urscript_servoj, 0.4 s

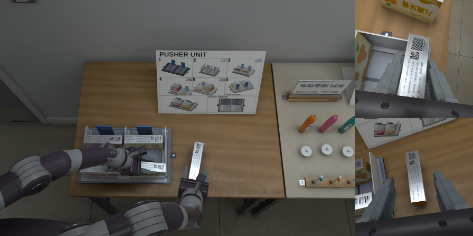R joints 66 8 65 88 104 45 24, 359 -486 998, 78 -8 -62, -11 -99 -1, 62. L joints -49 50 36 54 76 22 75, 387 -315 924, 5 -62 -78, -100 -8 0, 39. Torso joints 789. Base. Camera 47 -440 2254, 38 3 -92, 7 -100 0
servoj([1.1524, 0.1378, 1.1387, 1.5405, 1.8229, 0.7838, 0.4148]) # right
rq_move(88) # right
servoj([-0.8569, 0.8779, 0.6370, 0.9492, 1.3262, 0.3896, 1.3130]) # left
rq_move(149) # left
set_torso([0.789])
set_base([0.000, 0.000, 0.0000])

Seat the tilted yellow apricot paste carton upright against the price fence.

servoj([-0.8006, 0.7144, 0.9610, 0.8045, 1.6756, 0.5158, 0.9468]) # left
rq_move(161) # left
set_base([0.000, 0.000, -0.0003])
